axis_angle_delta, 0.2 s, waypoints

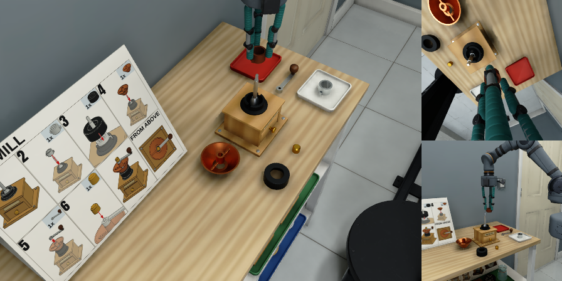R 572 185 209, -1 0 -100, 98 20 -1, 34. Camera 220 864 864, 35 -49 -80, -82 -58 -1

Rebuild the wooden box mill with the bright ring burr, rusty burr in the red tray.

position: 2.3 -4.4 -2.5; rotation: -0.12 -0.25 -0.96 0.5; gripper: 2.5
